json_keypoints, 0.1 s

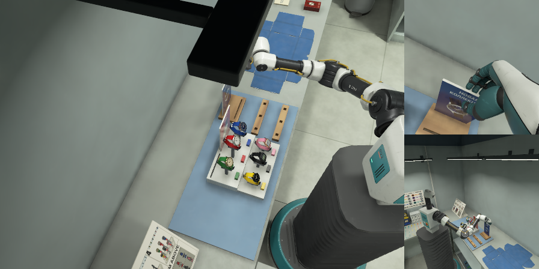R 522 -513 222, 16 22 -96, 94 -34 7, 23, tips 15 28 125, 21 65 125, 4 66 125, -13 67 122, -27 69 110. Base. Camera 538 422 1397, 7 -49 -87, -100 -1 -7
{"arm": {"points": [503.7, -539.0, 338.1, 502.4, -505.5, 220.9, 542.5, -520.2, 224.0], "thumb": [14.8, 27.8, 124.7], "index": [21.3, 65.5, 125.3], "middle": [4.2, 65.8, 125.4], "ring": [-12.8, 66.7, 121.9], "little": [-27.0, 68.8, 109.6]}, "base": [0.0, 0.0, 0.000]}

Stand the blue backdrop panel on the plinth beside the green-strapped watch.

{"arm": {"points": [503.2, -538.3, 335.9, 501.8, -504.8, 218.8, 541.9, -519.5, 221.9], "thumb": [14.9, 27.8, 124.7], "middle": [4.3, 65.9, 125.3], "ring": [-12.8, 66.8, 121.9], "little": [-27.1, 68.9, 109.7]}, "base": [-0.1, 0.0, 0.000]}
